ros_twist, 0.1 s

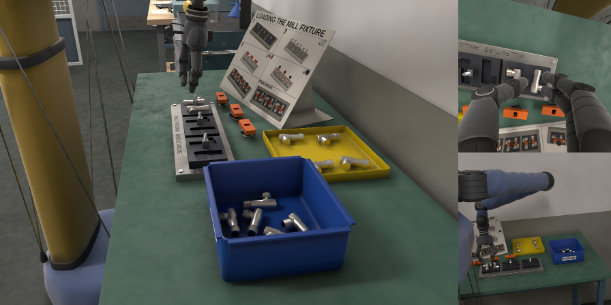R 393 -177 110, -14 -1 -99, -26 97 3, 27, tips 0 -26 177, 15 23 178, -15 24 178. Base. Camera 485 -1256 456, 2 88 -47, 100 -2 0

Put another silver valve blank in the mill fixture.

twist: {linear: {x: 0.147, y: -0.140, z: 0.017}, angular: {x: 0.01, y: -0.01, z: 1.33}}
gripper: {position: 0.027}
thumb: {thumb_x: 0.000, thumb_y: 0.000, thumb_z: 0.000}
index: {index_x: 0.000, index_y: 0.000, index_z: 0.000}
middle: {middle_x: 0.000, middle_y: 0.000, middle_z: 0.000}
cmd_vel: {linear: {x: 0.000, y: 0.000}, angular: {z: 0.00}}
